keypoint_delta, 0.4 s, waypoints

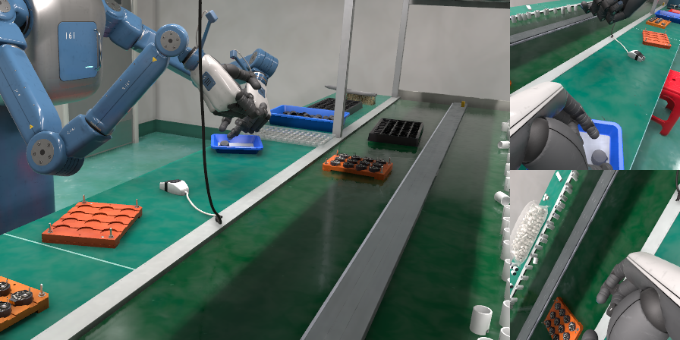R 33 228 1438, 77 30 56, 27 65 -71, 28, tips 23 32 155, 23 101 156, 9 62 105, -14 57 94, -31 56 85. L -68 384 1726, -58 80 -15, -43 -15 89, 26, tips 21 -33 176, 22 -99 178, 9 -61 105, -14 -57 94, -30 -56 84. Camera 1196, 1 28 96, 100 -5 0

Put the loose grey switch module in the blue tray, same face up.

R500500500501503497499497503t500500500m500500500r500500500l500500500 L488546525510500442529491453t500500500i499500500m500500500r500500500l501500500
